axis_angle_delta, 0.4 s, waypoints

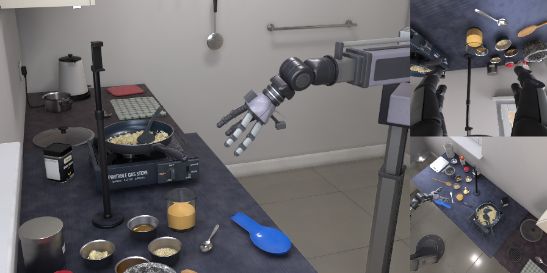R 576 -462 1047, 43 -57 -70, 80 60 0, 126, tips 18 -74 147, 18 74 147, -18 74 147, -18 -74 147. Camera 1690 116 1532, -80 -47 -36, -51 86 0

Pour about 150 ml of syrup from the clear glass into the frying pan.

position: 0.0 0.0 -3.5; ring: 0.0 0.0 0.0
